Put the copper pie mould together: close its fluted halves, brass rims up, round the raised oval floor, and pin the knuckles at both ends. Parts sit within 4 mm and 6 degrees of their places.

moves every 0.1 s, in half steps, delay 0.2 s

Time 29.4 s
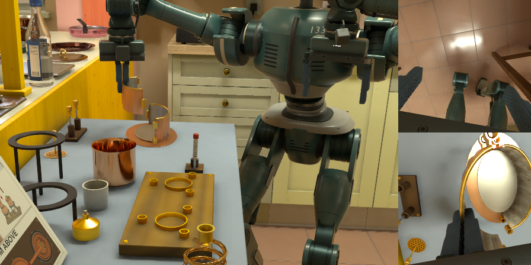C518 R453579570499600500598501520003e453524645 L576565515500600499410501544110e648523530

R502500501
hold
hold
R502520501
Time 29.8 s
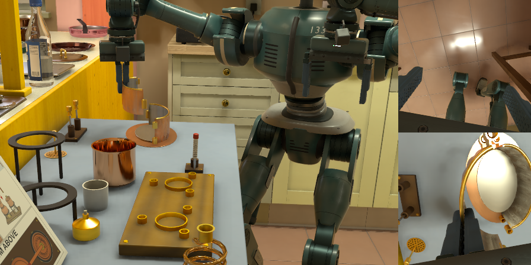C518 R453579569499600500598501520003e453524645 L576565515500600499410501544110e648523530

R504544501
R504566501e489532501
R506574502e488538498
R508564503500502500500
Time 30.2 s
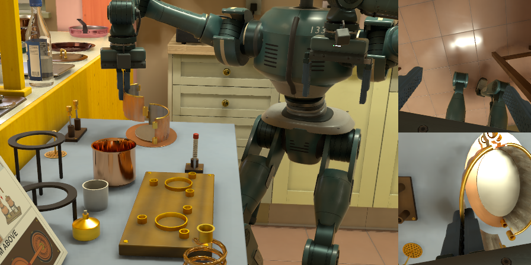C518 R454587570499600500598501520003e452528645 L576565515500600499410501544110e648523530

R510544501
R512522502
R516508503
R518500504
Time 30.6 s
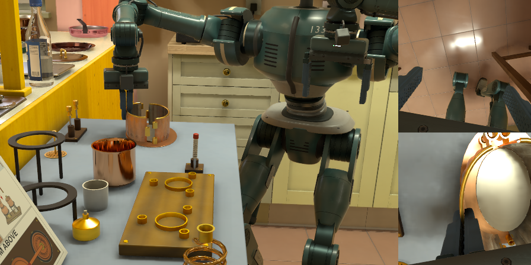C518 R456598570499600500598501519003e451532644 L576566515500600499410501544110e648523530

R516500503
R512500502
R509500503
R506500502
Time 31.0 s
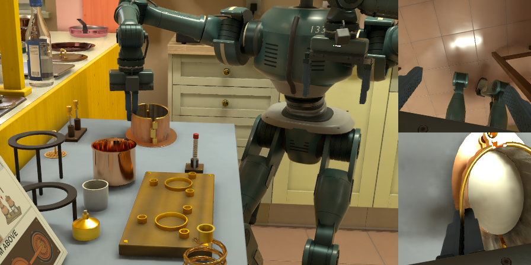C518 R459598571499600500598501519003e450532644 L576566515500600499410501544110e648523530

hold
hold
R501500498500500500521
hold
R500500500
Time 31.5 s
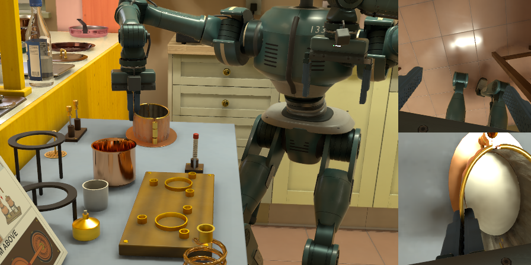C518 R460598571499600500598501519003e451532645 L576566515500600499410501544110e648523530

hold
hold
hold
R500490500500498500500
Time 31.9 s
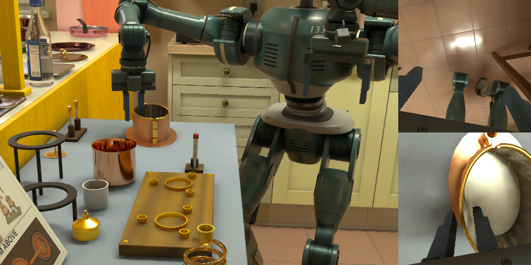C518 R460598571499600500598501519024e450532645 L576565515500600499410501544110e648523530

R500468500500496500500
R494444500500494500508
R485426501500488500500
R461430503500482500516
R428448505500476500500e503490510
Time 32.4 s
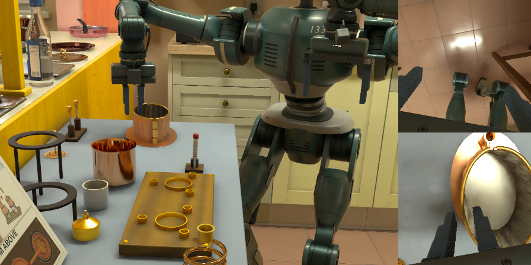C518 R459589571499600500597501523030e451530646 L576565515500600499410501544110e648523530

R404470507500472500509e502496507
R396484506500472500500e500502500
R398490507500472500507e499504491
R405492505499474502500
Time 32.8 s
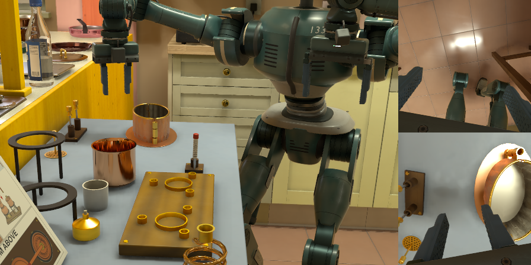C518 R443579572500600500592500540050e451529647 L576566515500600499410501544110e648523530

R424494505499480502504
R444496504499484502500
R466496501499490502500
R485498499
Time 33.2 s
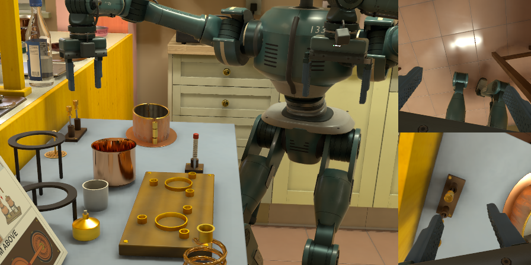C518 R425578574500600500584500554061e451529644 L576565515500600499410501544110e648523530

R496500499
hold
hold
R497516501501500498480
R495534502502500494470
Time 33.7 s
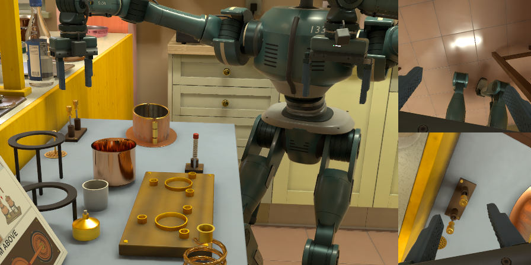C518 R422578574500600500582500557061e451529643 L576566515500600499410501544110e648523530

R495544502
R499544502499500497468
R502538501
R500532500
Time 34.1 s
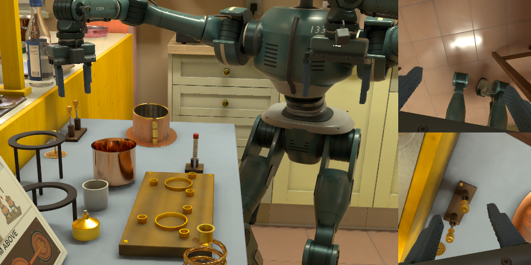C518 R421585574502600501582498557059e451533643 L576566515500600499410501544110e648523530

R500518500
hold
hold
R500500500500500500482
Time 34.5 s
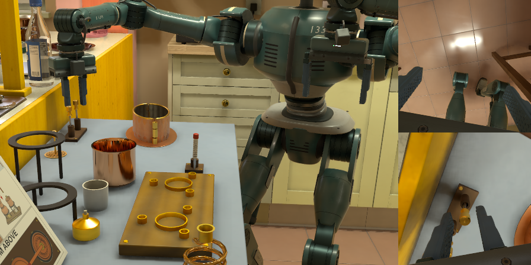C518 R422590574503600500582498557029e450534643 L576566515500600499410501544110e648523530

hold
hold
hold
hold
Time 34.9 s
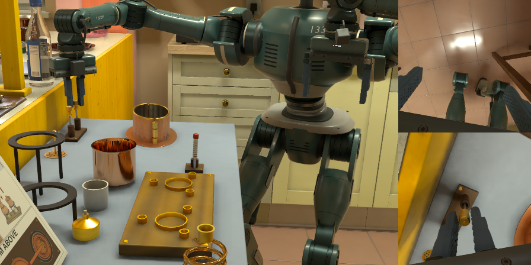C518 R422590574503600500582498557014e450534643 L576565515500600499410501544110e648523530

hold
R498478499500500500497
R498454499
R504434501e507472498
R513428506
